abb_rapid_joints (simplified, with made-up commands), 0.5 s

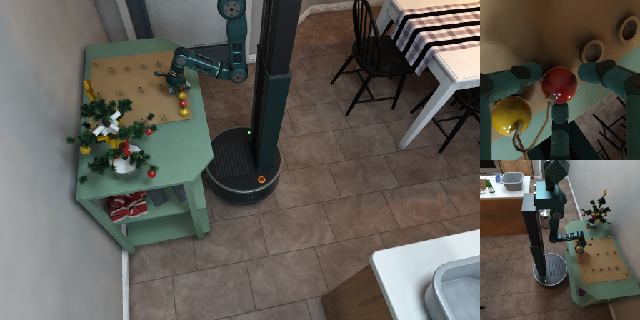R joints 11 -11 126 7 -90 128, 332 -95 858, -10 -40 -91, -78 -54 32, 42, tips 0 -29 152, 25 15 152, -25 15 153. Torso joints 720. Base. Camera 288 1121 2048, -12 -52 -85, -98 20 2
MoveAbsJ [10.8,-10.7,125.7,6.9,-90.5,128.4], v10, fine, tool0;
g_MoveTo 41.8;
Set_thumb [0.0,-29.1,152.1];
Set_index [25.2,14.6,151.9];
Set_middle [-25.4,14.7,152.7];
Set_torso [719.7];
Set_base [0.0,0.0,0.0];

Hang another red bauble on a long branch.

MoveAbsJ [15.5,-12.8,127.6,12.4,-87.4,127.3], v50, fine, tool0;
g_MoveTo 44.8;
Set_thumb [0.0,-30.6,152.1];
Set_index [26.6,15.8,152.9];
Set_middle [-25.9,15.0,152.7];
